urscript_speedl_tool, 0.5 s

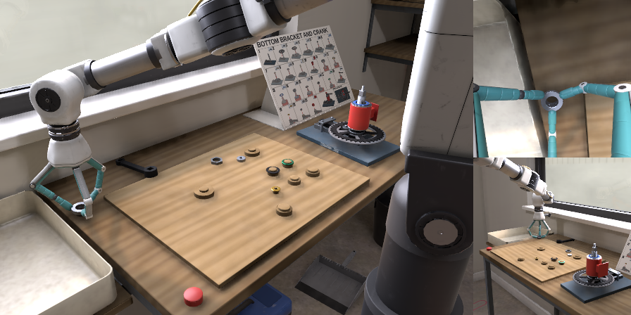R -346 545 757, 0 100 0, 100 0 10, 33, tips 0 -22 166, 19 11 167, -21 12 167. Base. Camera 532, 0 46 89, 100 0 0

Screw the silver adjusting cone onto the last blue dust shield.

speedl(in_tool([0.028, 0.069, -0.108, 0.00, 0.00, -0.01]), a=5)
rq_move(228)
set_thumb([0.000, 0.000, 0.000])
set_index([0.000, 0.000, 0.000])
set_middle([0.000, 0.000, 0.000])
set_base([0.000, 0.000, 0.000])
